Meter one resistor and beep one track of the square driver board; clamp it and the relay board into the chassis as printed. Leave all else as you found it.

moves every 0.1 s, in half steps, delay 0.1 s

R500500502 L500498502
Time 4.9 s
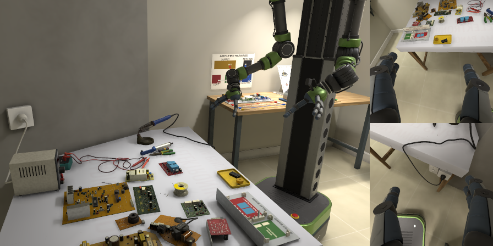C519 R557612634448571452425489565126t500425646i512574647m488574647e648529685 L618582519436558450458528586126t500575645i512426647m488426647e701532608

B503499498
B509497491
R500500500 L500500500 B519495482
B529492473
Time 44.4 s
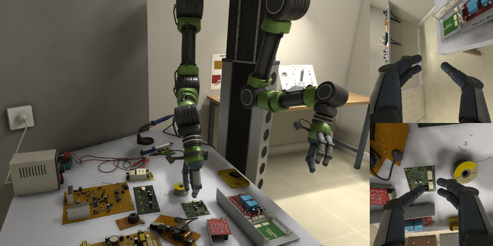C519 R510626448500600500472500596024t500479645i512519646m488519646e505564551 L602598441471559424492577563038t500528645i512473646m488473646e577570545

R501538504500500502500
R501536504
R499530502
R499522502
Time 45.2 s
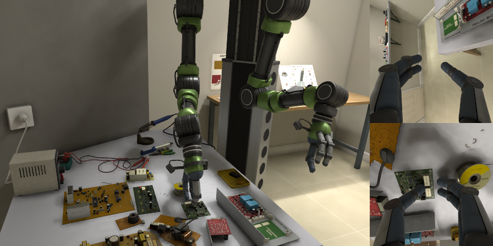C519 R510634448500600500472500596023t500479645i512519646m488519646e506564550 L602598441471558424492577563038t500528645i512473646m488473646e577570545

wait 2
Rt500499500i500496500m500496500
hold
R501500504i500496500m500496500
Ri500496500m500496500
Ri500496500m500496500
R500500502i500496500m500496500
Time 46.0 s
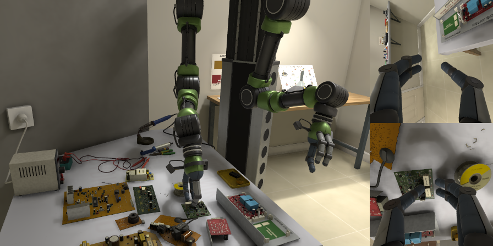C519 R510634448500600500472500596020t500478645i512515646m488515646e506564550 L602598441471559424492577563038t500528645i512473646m488473646e577570545

Ri500496500m500496500
Ri500496500m500496500
Ri500496500m500496500
Ri500495500m500495500
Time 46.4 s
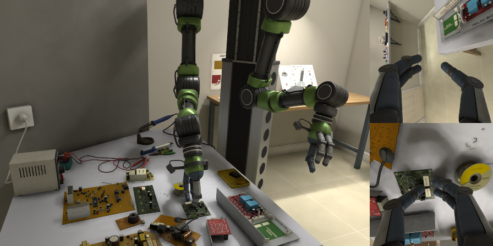C519 R510634448500600500472500596015t500479645i512511646m488511646e506564550 L602598441471558424492577563038t500528645i512473646m488473646e577570545

Ri500495500m500495500
Ri500500499m500500499
Rt500505499i500498499m500498499
Rt500511496i500494496m500494496
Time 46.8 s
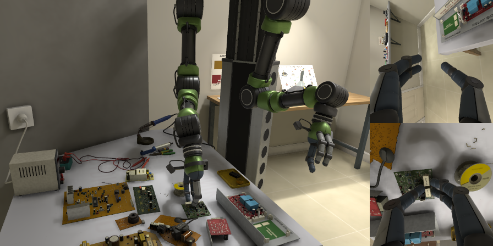C519 R510634448500600500472500596010t500479645i512506646m488506646e506564550 L602598441471558424492577563038t500528645i512473646m488473646e577570545

Rt500517493i500488494m500488494
hold
Rt500514495i500488495m500488495
Rt500512496i500490496m500489495
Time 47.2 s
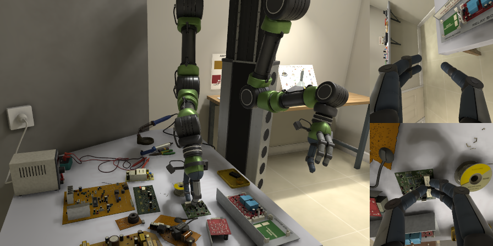C519 R510635448500600500472500596004t500484643i512505645m488505645e506564550 L602598441471559424492577563038t500528645i512473646m488473646e577570545

R499498502t500506499i500494498m500492497
Rt500502499i500498499m500498499
Rt500503499m500498499
Rt500504499i500497499m500497499
Rt500505498
Rt500506498i500496498m500496498
